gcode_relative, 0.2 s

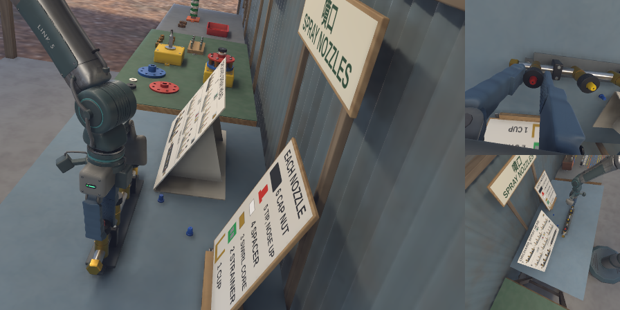R 575 -419 918, 0 1 -100, 39 92 1, 32. Base. Camera 580 -1077 1460, 29 83 -48, 96 -24 16

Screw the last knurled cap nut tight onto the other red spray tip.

G91 G1 X5.0 Y-4.9 Z-0.1 A0.1 B-0.1 C-24.9 S19.8
